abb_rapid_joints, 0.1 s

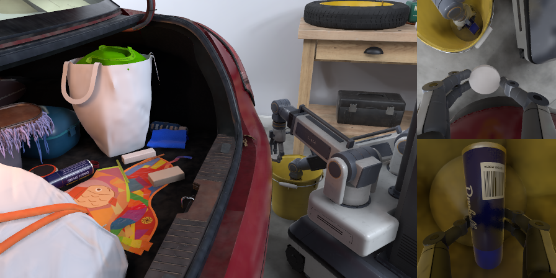R joints -13 58 166 -3 -59 167, 535 -65 39, 0 -4 -100, -88 -47 2, 48, tips 0 -32 145, 12 33 146, -12 33 146. L joints -5 99 18 -1 -99 -14, 482 133 413, 0 2 -100, -95 33 0, 47, tips 0 30 145, 12 -34 146, -12 -34 146. Torso joints 82. Camera -618 1126 1193, 78 -45 -43, -51 -86 -2
T_ROB_R: MoveAbsJ [-13.3,58.3,165.5,-2.6,-58.8,166.6], vmax, fine, tool0;
T_ROB_R: g_MoveTo 48.2;
T_ROB_R: Set_thumb [0.0,-32.2,145.1];
T_ROB_R: Set_index [11.5,33.3,146.5];
T_ROB_R: Set_middle [-11.5,32.9,146.5];
T_ROB_L: MoveAbsJ [-5.4,98.7,18.3,-1.0,-98.7,-13.8], vmax, fine, tool0;
T_ROB_L: g_MoveTo 46.9;
T_ROB_L: Set_thumb [0.0,30.1,144.9];
T_ROB_L: Set_index [11.5,-34.0,146.4];
T_ROB_L: Set_middle [-11.5,-33.6,146.5];
Set_torso [82.2];

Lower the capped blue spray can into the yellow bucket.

T_ROB_R: MoveAbsJ [-13.4,58.0,166.9,-2.7,-58.5,166.6], vmax, fine, tool0;
T_ROB_R: g_MoveTo 33.3;
T_ROB_R: Set_thumb [0.0,-2.7,134.3];
T_ROB_R: Set_index [11.5,8.8,139.9];
T_ROB_R: Set_middle [-11.5,8.7,139.6];
T_ROB_L: g_MoveTo 32.0;
T_ROB_L: Set_thumb [0.0,14.8,140.7];
T_ROB_L: Set_index [11.5,-20.0,144.0];
T_ROB_L: Set_middle [-11.5,-21.6,144.4];
